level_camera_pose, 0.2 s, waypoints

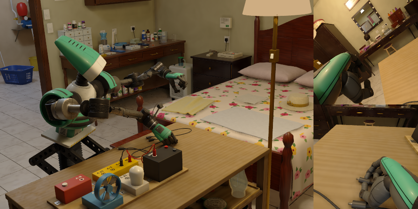R 55 817 1873, 49 82 29, 52 -1 -85, 2, tips 18 33 107, 19 55 109, 7 45 63, -10 42 56, -22 42 51. L 115 588 2048, 41 83 -37, -61 55 57, 11, tips 18 -28 106, 17 -65 108, 7 -43 74, -10 -40 66, -21 -39 60. Camera 815, -1 31 95, 100 5 0
R514704718549582529552499415002t500500500i500500500m500500500r500500500l500500500 L529647762541583463439555557011t500500500i500500500m500500500r500500500l500500500

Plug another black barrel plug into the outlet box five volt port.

R506684718549578539544516412000t501512494i503486492m500500499l500500499 Lt500501500i500499500
